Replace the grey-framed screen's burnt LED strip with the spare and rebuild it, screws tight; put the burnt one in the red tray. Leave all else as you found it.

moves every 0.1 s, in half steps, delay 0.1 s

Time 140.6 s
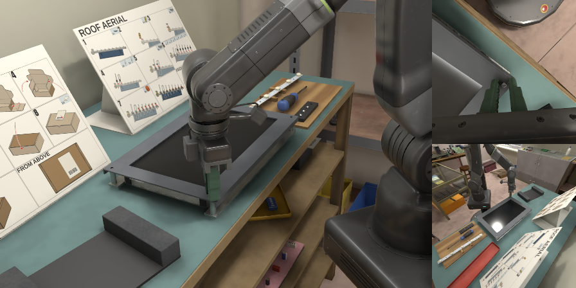C528 R493624435500600501513501401015e557498429

R503498501500616500500
R502500499500616500500
R502500499498616501500
R501498502498616501500
R501498502500616500500
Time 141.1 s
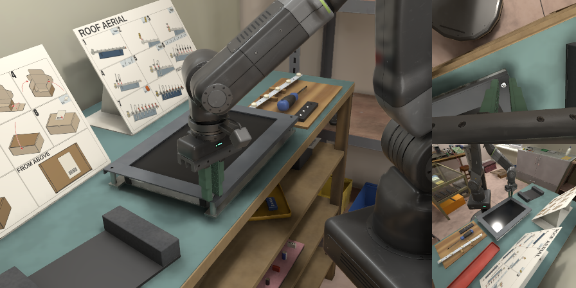C528 R493624435500600500418500442015e557498429

R503500501500616500500
R503500501500616500500
R501498502500616500500
R501498502500616500500
R503500501500612500500
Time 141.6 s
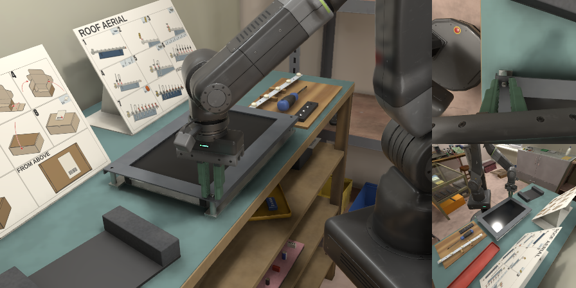C528 R493624435500600500407500536015e557499429

R503500501500592500500
R500498500501568502485
R500498500501536502500
hold
hold
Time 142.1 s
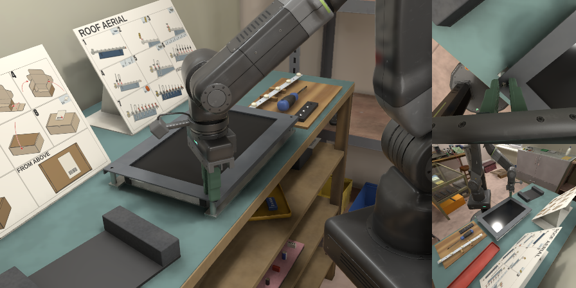C528 R493624435500600501465500594015e557499429

R503500501500500500500
hold
hold
hold
R503500501500452500500
R503500501500404500500
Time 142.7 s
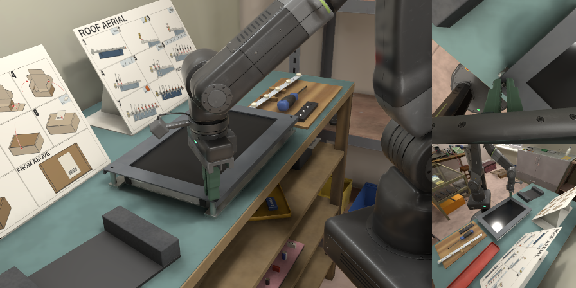C528 R493624435500600500466500594007e557498429

R503500501500386500500
R501500502500384500500
R501500502500384500500
R501500502500384500500
R501500502500384500500
